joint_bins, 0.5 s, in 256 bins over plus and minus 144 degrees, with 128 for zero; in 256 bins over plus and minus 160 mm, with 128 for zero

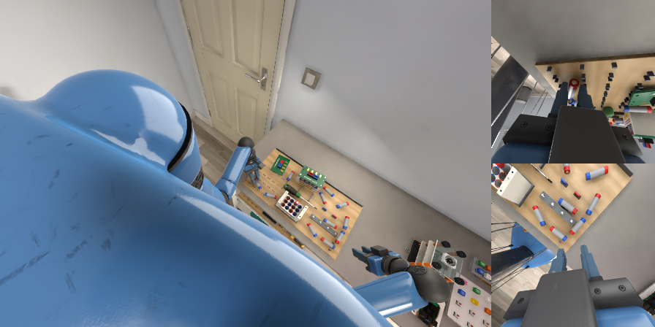R joints 27 -9 124 20 -110 -71, 375 -289 155, 20 25 -95, 78 -62 0, 30. L joints 20 2 87 24 -108 53, 386 239 34, -18 -47 -86, 94 -35 0, 22. Torso joints 766. Base. Camera 79 43 874, 36 32 -88, 66 -75 0

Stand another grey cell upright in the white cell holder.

128 128 128 128 128 128 82 128 128 127 128 128 128 0 128 128 128 128
